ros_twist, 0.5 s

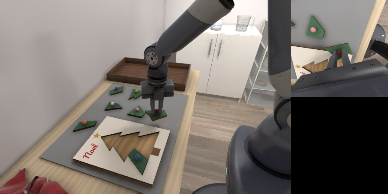R 448 -46 86, 1 -1 -100, -86 -51 0, 17. Base. Camera 258 456 511, 35 -75 -56, -91 -41 -2

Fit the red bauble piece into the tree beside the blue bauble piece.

twist: {linear: {x: 0.039, y: 0.115, z: 0.000}, angular: {x: 0.01, y: 0.01, z: 1.44}}
gripper: {position: 0.013}
cmd_vel: {linear: {x: 0.000, y: 0.000}, angular: {z: 0.000}}
